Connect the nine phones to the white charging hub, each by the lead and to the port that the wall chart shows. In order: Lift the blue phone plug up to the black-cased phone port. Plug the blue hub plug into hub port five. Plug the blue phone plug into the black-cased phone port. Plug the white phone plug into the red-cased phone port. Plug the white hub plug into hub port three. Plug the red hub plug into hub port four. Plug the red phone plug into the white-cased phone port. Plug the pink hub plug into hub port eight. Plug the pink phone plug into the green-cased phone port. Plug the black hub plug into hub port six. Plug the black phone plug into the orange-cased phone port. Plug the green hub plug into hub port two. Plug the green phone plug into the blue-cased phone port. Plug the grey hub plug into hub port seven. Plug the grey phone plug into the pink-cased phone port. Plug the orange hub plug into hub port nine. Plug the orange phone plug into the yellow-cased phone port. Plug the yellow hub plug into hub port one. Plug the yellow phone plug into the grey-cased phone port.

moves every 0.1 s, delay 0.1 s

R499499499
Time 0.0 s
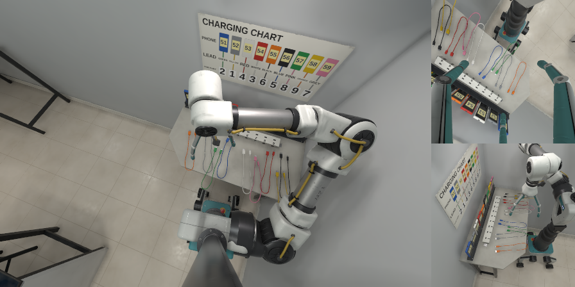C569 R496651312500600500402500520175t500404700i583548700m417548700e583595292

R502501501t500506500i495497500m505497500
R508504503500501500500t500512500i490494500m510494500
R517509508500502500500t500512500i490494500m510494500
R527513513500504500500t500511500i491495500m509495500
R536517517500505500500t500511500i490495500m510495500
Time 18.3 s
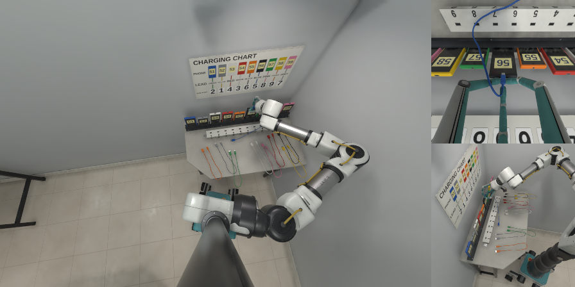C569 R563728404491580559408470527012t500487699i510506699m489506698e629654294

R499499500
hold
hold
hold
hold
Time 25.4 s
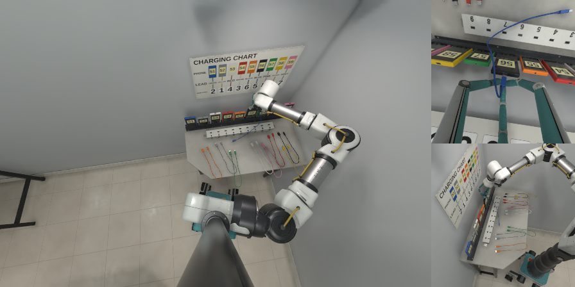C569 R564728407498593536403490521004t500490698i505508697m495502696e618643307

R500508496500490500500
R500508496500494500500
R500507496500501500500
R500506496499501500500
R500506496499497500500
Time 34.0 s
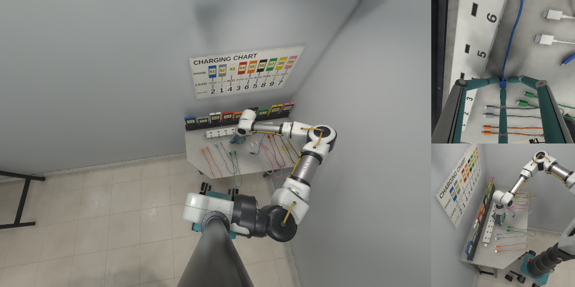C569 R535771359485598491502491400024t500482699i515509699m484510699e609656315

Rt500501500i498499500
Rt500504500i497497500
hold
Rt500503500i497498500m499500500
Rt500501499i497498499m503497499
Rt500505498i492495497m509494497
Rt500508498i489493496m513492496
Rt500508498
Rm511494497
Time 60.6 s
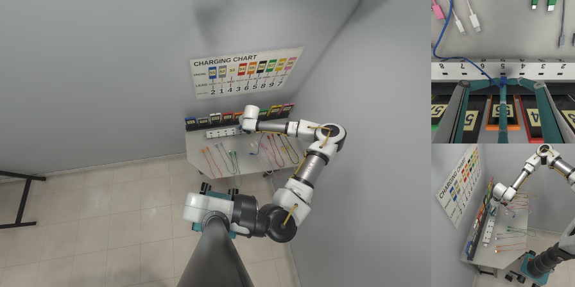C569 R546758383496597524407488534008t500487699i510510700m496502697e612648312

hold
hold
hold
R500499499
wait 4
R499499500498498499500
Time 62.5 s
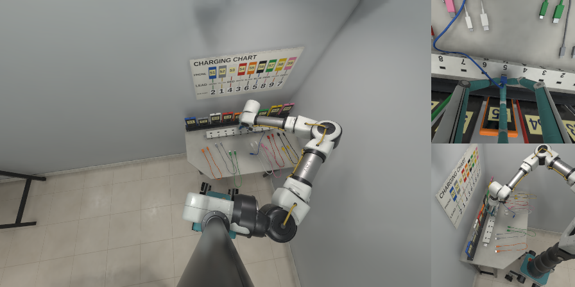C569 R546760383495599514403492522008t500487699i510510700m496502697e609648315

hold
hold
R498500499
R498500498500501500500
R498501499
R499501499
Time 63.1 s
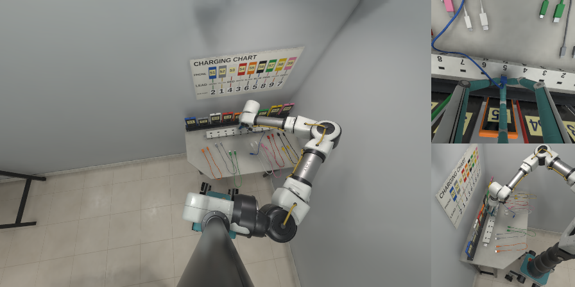C569 R546760383495599514403492522008t500487699i510510700m496502697e609648315

R499502500
hold
R498502499500498499500t500506498i494492497e497499502
R497502499500495499500t500508498i492491496m502499499
R497502498500494500500t500509497i491490496m504498498
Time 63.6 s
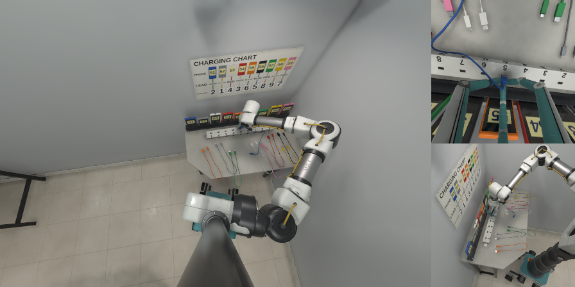C569 R546760384495599514403492521007t500488699i509510699m496502697e608648315

Rt500510497i490489496m505497498
R499501498500501500500t500511496i489488495m506497497
R500501498500506500500t500512496i488487494m507496497
R501501498500510500500
R502501499500511500500
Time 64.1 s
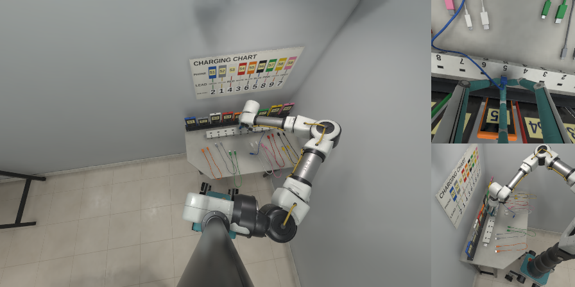C569 R546760384495599515403492523006t500488699i508510699m497501696e608647315

R502501499500508500500
R501502499500503500500
R499502499500496500500
R498502498500489499500
R497503499500486499500
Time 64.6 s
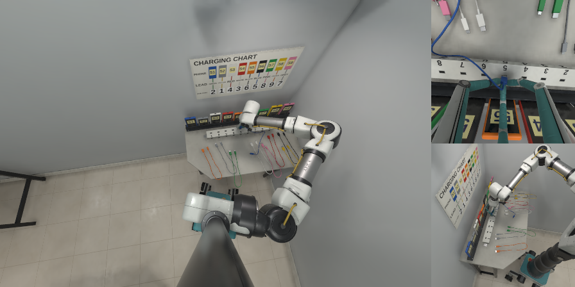C569 R546760384495599515403492524006t500488699i507511699m497501696e608648315

R497504499500487499500
R498505499500492500500
R498505499
R499505498499504500500e499503501
R499505497499511500500e499501501
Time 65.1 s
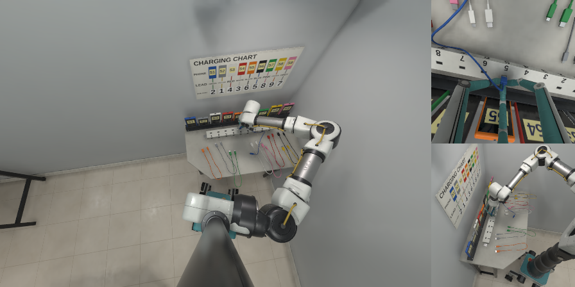C569 R546761384494599514401492513006t500488699i507510698m497501696e608648315

R499505496500514500500e499502501
R499506496500513500500e500503500
R499506496
R498507496499502500500
R498505497499494500500
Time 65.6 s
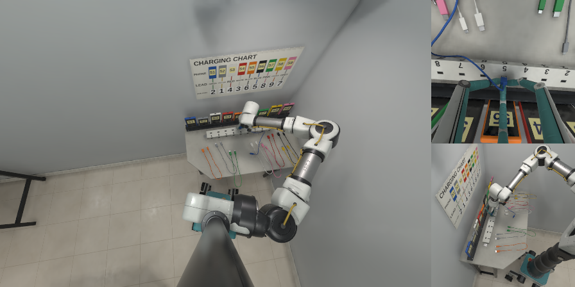C569 R546762384496599515404492528005t500488698i507511698m498501696e608648316

R498505497500488500500
R498505498500486500500
R498506498500488500500
R498505499499496500500
R498505498499503500500
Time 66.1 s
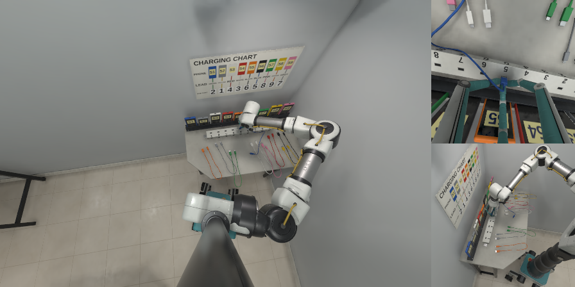C569 R546762384494599515401492513005t500488698i505511698m497501696e608648316

hold
hold
R499505497500501500500
hold
hold
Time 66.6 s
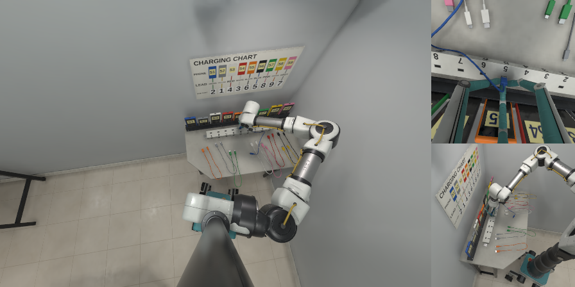C569 R546762384494599515402492517005t500488698i506511698m497501696e608649316

hold
R499503497t500515495i486484493m511494495
R499501497t500516494i485483492m512494494
R499499497m513494494
R498498497t500516495i484485493m512494495
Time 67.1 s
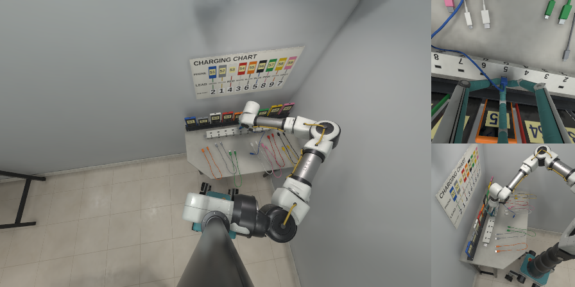C569 R546762384494599515402492517005t500489698i505511698m498501696e608649316

Rt500510497i490488496m506497498
Rt500497500i506498500m491506502
Rt500490501i515503502m483511504
Rt500490502i515503503m483511505
Ri511501503
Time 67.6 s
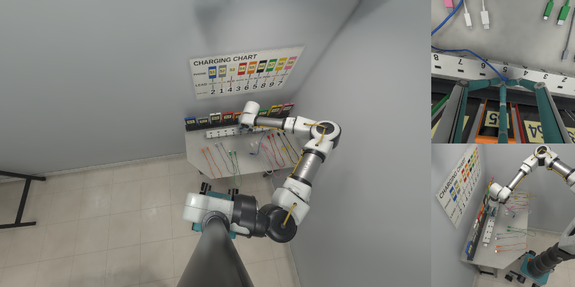C569 R545762383494599514402492517022t500482699i513511699m486508699e608648315

R500498499500501500500i504499501
R499495499501503500500
R499492499502507500500
R498490498503509500500e502494498
R499489498503511500500
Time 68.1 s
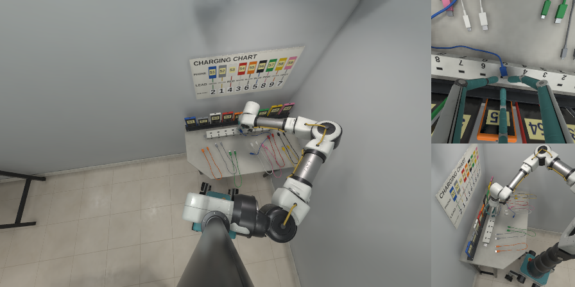C569 R546760383495599516403491522027t500480700i517510700m483510700e609648315

R498489497503510500500
R499489498503510500500
hold
R499495499
hold
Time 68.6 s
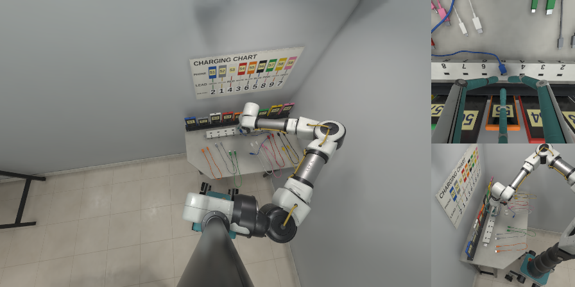C569 R546757383497598520407490535027t500480700i517510700m483510700e610646314

Rt500504500i497498500m503498500
Rt500506500i495497500m505497500
Rt500506500m505497500
Rt500506500i495497500m505497500
Rt500503499i497498499m503498499
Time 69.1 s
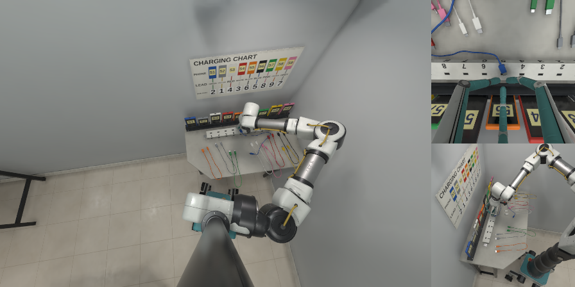C569 R546756383497598520407490535015t500487700i512507700m488507700e610645313

Rt500508497i490494496m510494496
Rt500503499i497498499m503498499
R499501499t500507498i492495497m508496497
R499503499t500511496i487492494m513493494
R499504499t500497502i503502502m497502502
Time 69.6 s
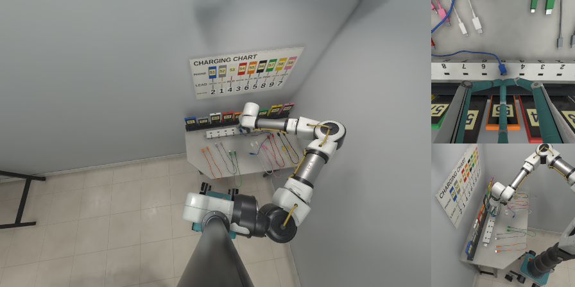C569 R546757383497598520407490534000t500494698i505503697m495503697e610645313

R499504499t500496502
R499504499
R499504499
R499504499
R499503498
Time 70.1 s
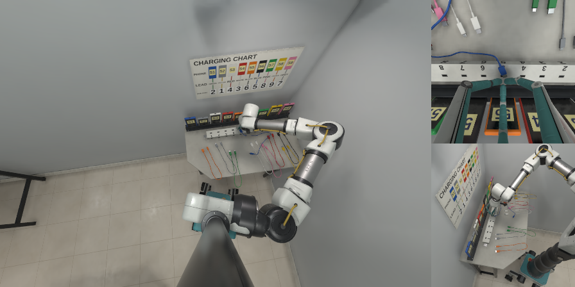C569 R546759382497598520407490534006t500491699i508505700m492505700e610647314

R499503498
R499503498
R499503499
R499503499
R499502499
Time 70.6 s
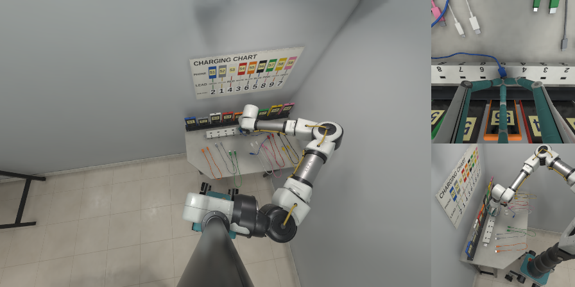C569 R546761382497598520407490534006t500491699i508505700m492505700e610648314

hold
R499500499
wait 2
R499497498500498500500t500494500i505503500m495503500
R500495497500495500500t500491500i507504500m493504500
R501491495500491500500t500493500
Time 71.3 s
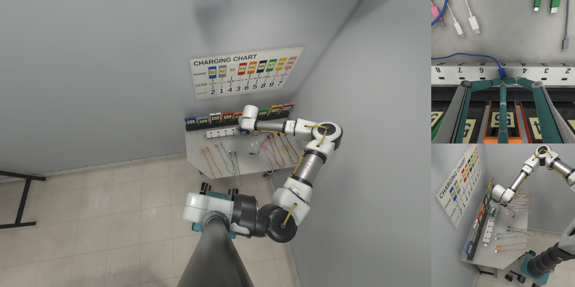C569 R546761382497598520407490534009t500489700i509506700m490505700e610649314

R501489494499487499500i503502500m497502500
R501487493499485499500
R501487492498484499500e506488494
R502486492498484500500e507487493
R502486492498484500500
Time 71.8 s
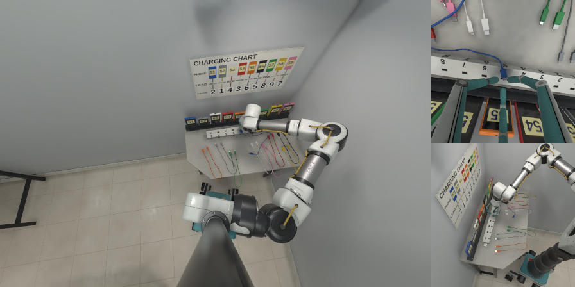C569 R546757380494598518402491517023t500482700i515509700m484509700e613646312

R501489493499487500500
R500491495500490500500
hold
hold
hold
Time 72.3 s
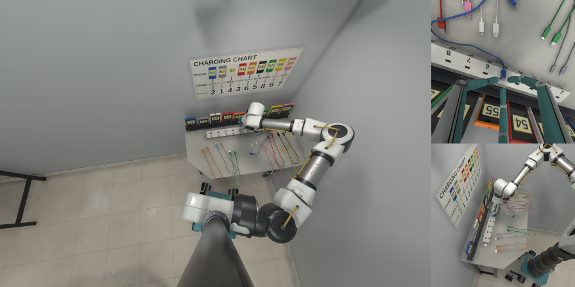C569 R547754377491598516400491499023t500482700i515509700m484509700e615643310

hold
R498507499499500499500
R499516499499499499500
R499525499
R499526499
R499522499
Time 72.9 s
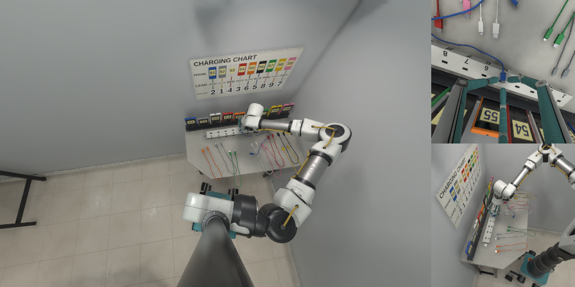C569 R547759377491599515400492498023t500482700i515509700m484509700e614645311

R499515499
R498509499
R499505499
R499504499
hold
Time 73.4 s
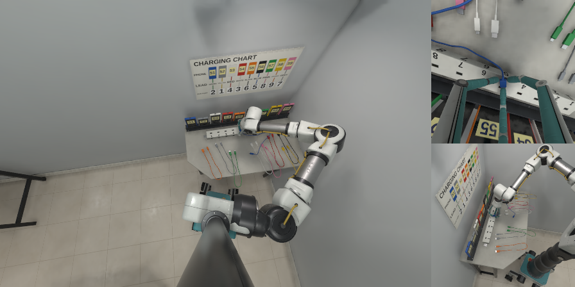C569 R547765378491599515400492498023t500482699i516509699m484509699e613650312

Rt500502500i498499500m502499500
Rt500504500i496498500m504498500
Rt500504500e500500500
Rt500500501m504498500
Rt500501500i499499500m501499500
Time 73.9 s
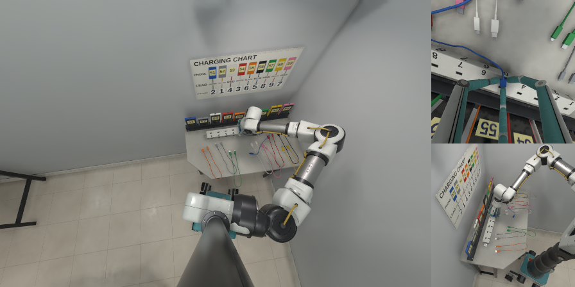C569 R547765378491598515400491498019t500485699i514508699m486508699e613649313

Rt500505498i494496498m506496498
Rt500509497i489493496m511493496
Rt500509497i488493496m512493496
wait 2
R500502498m510494497
R500499498t500509497
R500494498
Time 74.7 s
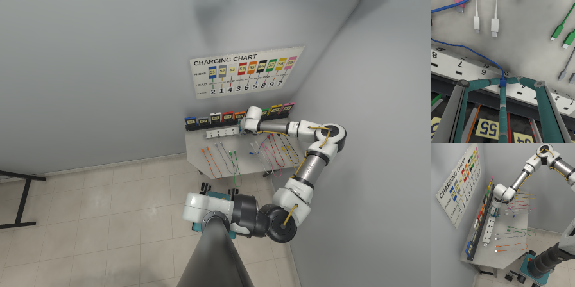C569 R547764378491598515400491498015t500486699i512508699m488507698e613648312

R499485498i490492495m507496498
R499477498
R498479499i490490495m506497498
R498487499
hold
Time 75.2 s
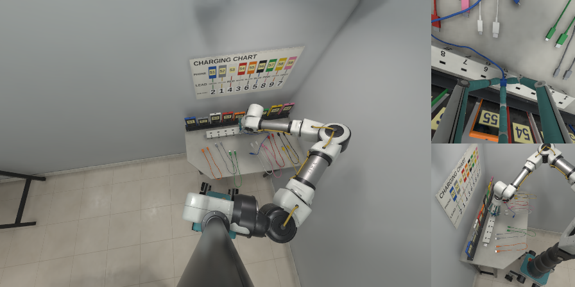C569 R547758377491598515400492498013t500487698i512508699m490506698e614645311

Rt500505499i494492498m502499500
hold
R499499497i494491497
R500499490t500506498
R502500481
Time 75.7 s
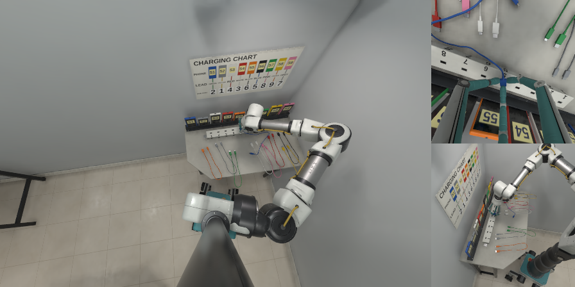C569 R547758376491599515400492498014t500486699i513507699m490506698e614645310

R503502472498504499500e510498491
R504506468495510499500e508500493
R501512475492519498500e497503503
R499519485489526496500e485508514
R497519495489526495500t500507498m501500500
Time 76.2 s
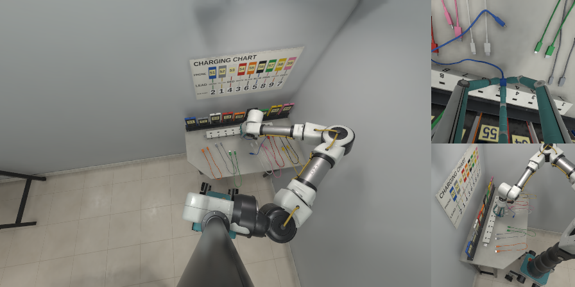C569 R549762366496600508402494517014t500486699i513507699m490506698e615646310

R496515500490521496500
R497508500494513497500
hold
hold
hold
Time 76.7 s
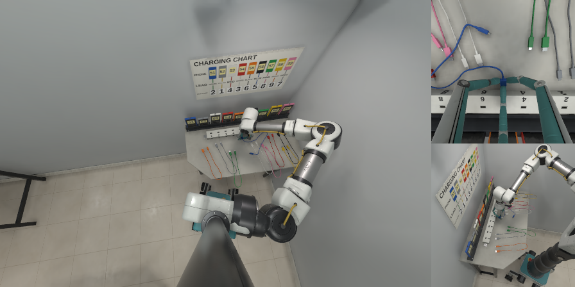C569 R549767365501600500407501536014t500486699i513507699m490506699e610648314

R498499503t501505498i494493497m499500500
R498499506i495494497
R497498510501500501500t500504499
R497498511i496495498m499500500
R497495510502500501500t500503499i496496498m502499499
R497493507503500500500i496496499
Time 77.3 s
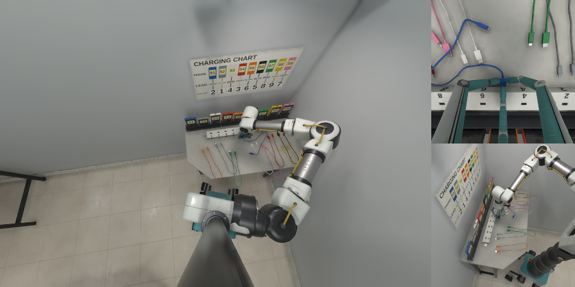C569 R548767368500600500407500536015t500486699i513507699m489506698e609649315

R498491505506500500500t500504499
R499490504508500501500i495496498
R499492503509500501500
R499492503511500502500
R498494503512500502500
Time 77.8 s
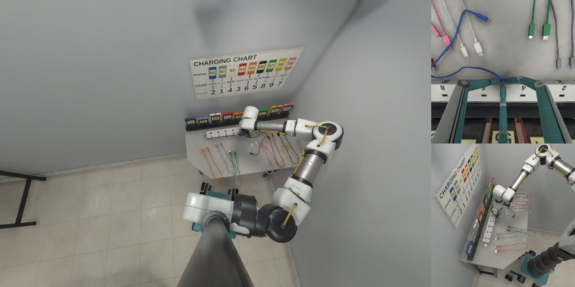C569 R548764371499600508407496536013t500486699i512508699m491505698e611648313

R498494502514500502500e517502486
R498495502515500502500e518507485
R498496502516500503500i496497499e520512483
R498498500518500503500
R499499497518500503500
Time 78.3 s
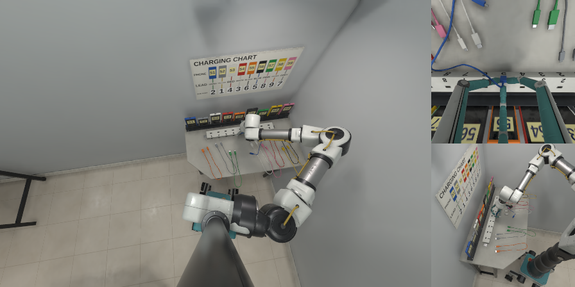C569 R547761374496596528407486534013t500486699i512508699m491505698e617649308

R499499496513500502500
hold
hold
hold
hold
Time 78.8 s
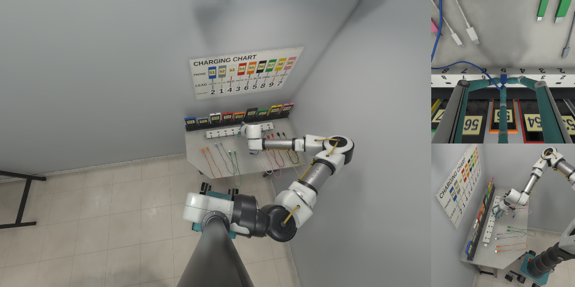C569 R547761375493590543408478531013t500486699i512509699m491505698e623656302

hold
R499498498
R499496496e505505494
R500492495t500505499i495495498m502499500
R500488496499500500500
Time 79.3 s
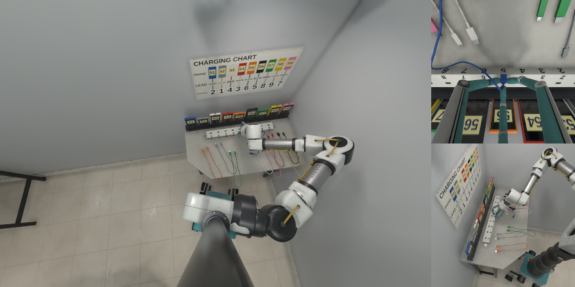C569 R547760374493590543408478531013t500486699i512509699m491505698e623656302

R499488503494500499500i494495498
R497491510488500498500t500505499m501499500
R495495519486500497500
R494497524487500498500t500506498i494493498m502499499
R494497524491500498500
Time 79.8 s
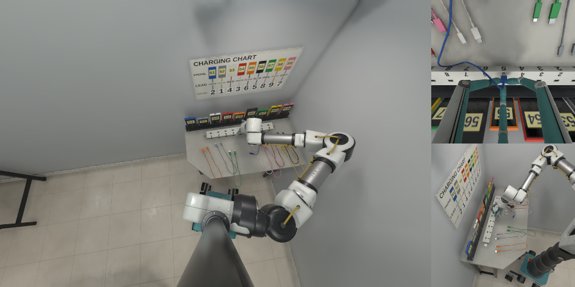C569 R547758376495594534407483533011t500487699i511510699m493504698e619651306

R495498521493500499500
R496498513
hold
hold
hold
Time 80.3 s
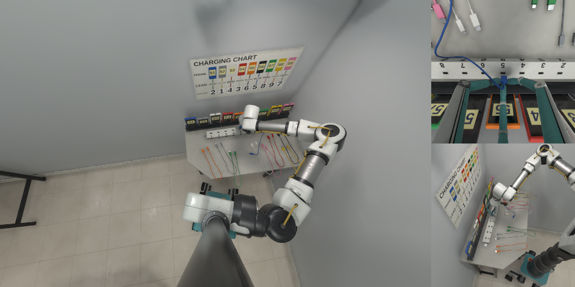C569 R545758383496597524407488534009t500488699i511510699m495503697e612648312

R501501498501498500500e502498498
R501503498502496500500e505500496
R501504499502496500500
hold
R499502500
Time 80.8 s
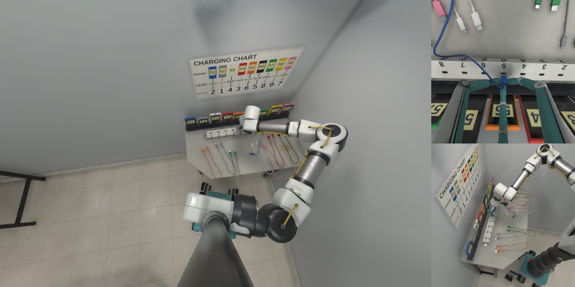C569 R546758383495597526406487531009t500488699i511510699m495503697e613647312

R498501500
hold
hold
hold
R499500499500499500500
R499501498
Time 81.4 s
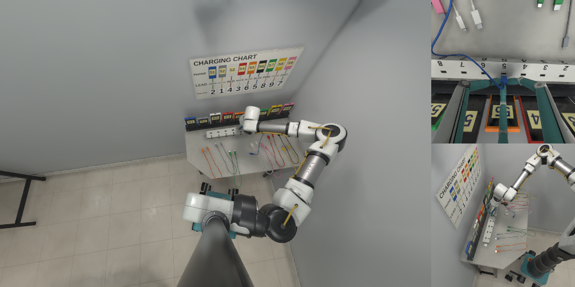C569 R546759384495596526406487530009t500488699i511510699m495503697e613648312

R499502498500499500500
R499502499
R498502500
R498501501500499500500
R498501500500497500500
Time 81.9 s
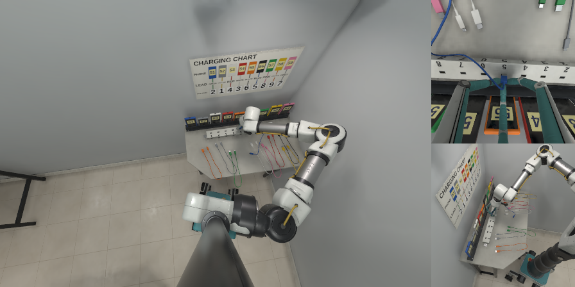C569 R546760384494596526405487529009t500488699i511510699m495503697e613648312

R498501499500494500500
R498501498500494500500i494492497
R498501498t500507498i492491497m502499500
R499501498500502500500t500508498i491491496m504498499
R500501499500506500500t500509497i490490495m504497498
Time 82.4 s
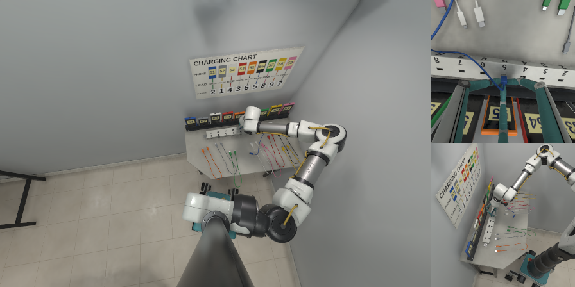C569 R545760384493596525404487524007t500488699i509510699m496502697e613648312

R501501499500510500500t500510497i489489495m505497498
R501501499500511500500t500512496i488488494m506496497
R501500499
R501500499500503499500i488487495
R500501499500496499500
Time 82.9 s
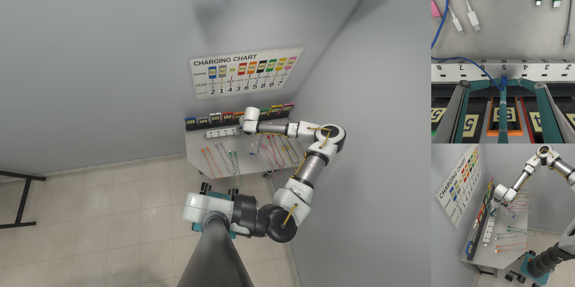C569 R546760384495596526407486535006t500489698i508511698m497502696e613649312

R498501499500490499500
R498502500500487500500
R498503500500487500500e501498499
R498504500500491500500
R498504499500496500500
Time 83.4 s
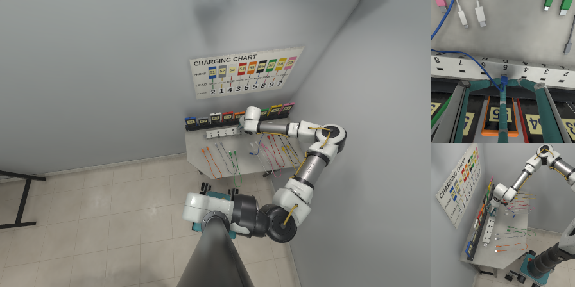C569 R546761384492596525403487521006t500489698i507511699m497502696e613649312

R498505498500504500500
R498505498500511500500
R498505497500514500500
R498506496500513500500
R498506496
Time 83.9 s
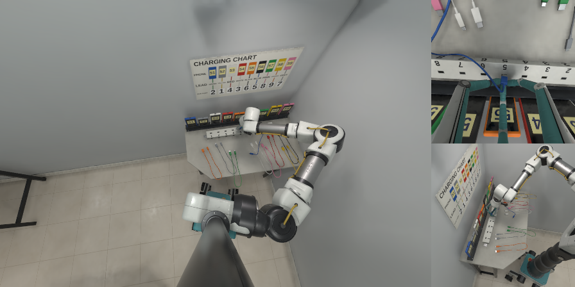C569 R546762384495596526406486530006t500489698i507511698m496502696e613650313

R498506496499502500500
R498506496499494500500
R498506497499488500500
R498507497500486500500
R498507498500488500500
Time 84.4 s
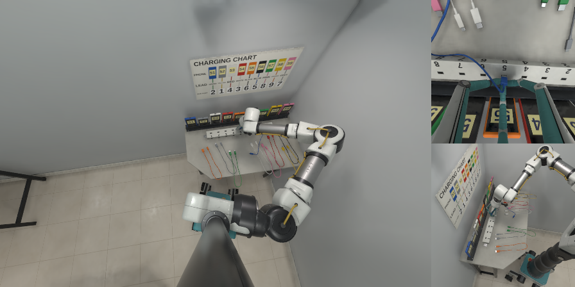C569 R546762384493596526404486526006t500489698i506511698m496501696e613651312

R498506498499496499500
R498506498499503500500e498501502
R497505498499505500500
R498505497
hold
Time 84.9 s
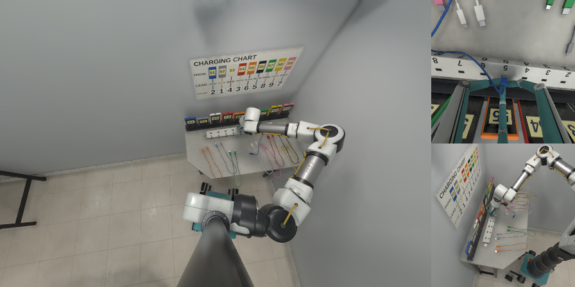C569 R546762384493596526404487523006t500489698i505512698m496501696e613650313

hold
Rt500508498i494490497m505499499
Rm506499499
Ri493491496
Rt500499501i504497502m496504504
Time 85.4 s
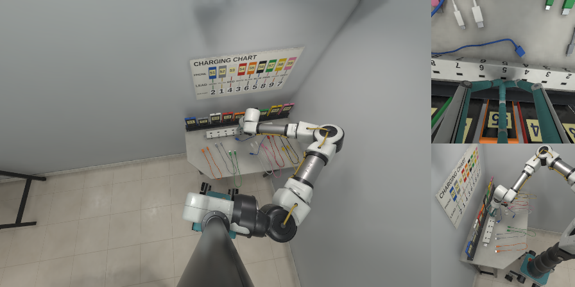C569 R546764383493596525404487524000t500492698i502507697m498499695e612651312

Rt500502501i502496502m498503504
Rt500503501i501495502m499502503
R498498497t500495500i506502500m494505501
R498495492t500489500i510505500m490506500
R498491483
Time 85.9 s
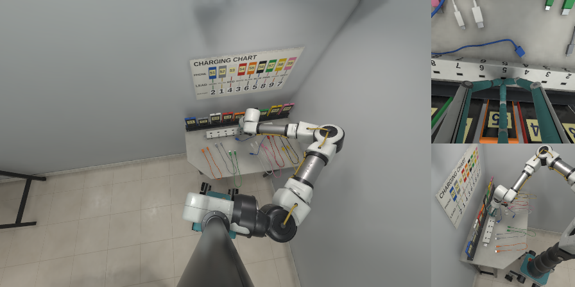C569 R546764383493596525404487524007t500489699i508505700m492505700e613650312

R497484470i505503500m495503500
R496480461500498499500
R495480459499492498500
R494487465497483498500e508485490
R492498477496471497500e503490496
